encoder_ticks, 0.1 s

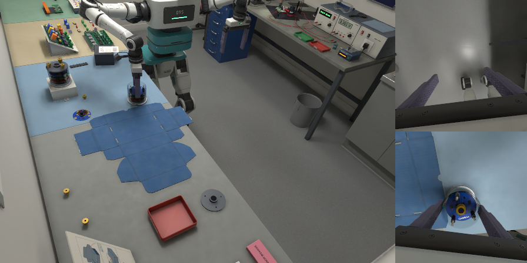R joints -51 117 44 100 -75 78 -46, 446 -392 71, 0 0 -100, -96 28 0, 95. L joints 122 29 -103 82 -63 97 -129, 490 155 235, 0 0 -100, 0 -100 0, 128. Torso joints 299. Base. Camera 1612 -833 948, -59 44 -68, 51 85 11
1469,3375,2549,3180,1196,2934,1522,95,3437,2379,871,2978,1333,3150,581,128,299,0,0,2048

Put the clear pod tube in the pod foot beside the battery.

1481,3383,2524,3180,1203,2918,1519,106,3437,2379,871,2978,1333,3150,581,128,299,0,0,2048
